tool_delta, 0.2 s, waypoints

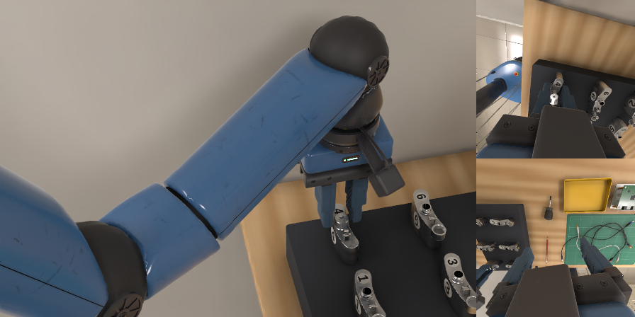R 320 544 327, 0 100 0, 36 0 -93, 94. L 80 677 589, 0 100 0, 98 0 20, 23. Camera 784, -4 71 71, 100 6 0

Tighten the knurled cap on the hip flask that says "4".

R500500500 L499496500500500451500
